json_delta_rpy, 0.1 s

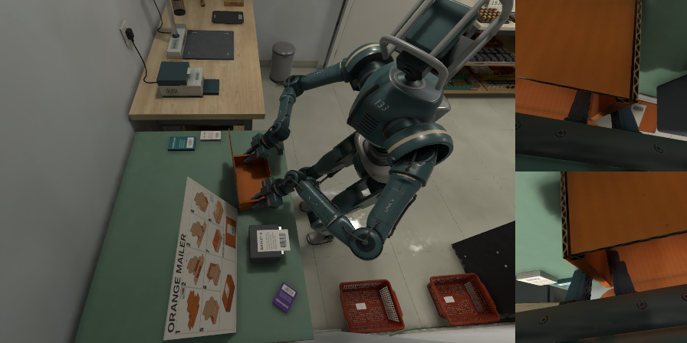R 544 -21 50, 66 5 -75, -8 100 0, 24. L 525 202 44, 67 6 -74, -8 100 0, 24. Base. Camera 595 600 901, -9 -54 -84, -99 9 5

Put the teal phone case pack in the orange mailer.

{"right": {"position": {"x": -1.4, "y": 0.2, "z": 0.4}}, "left": {"position": {"x": -0.4, "y": -0.3, "z": 0.3}}}
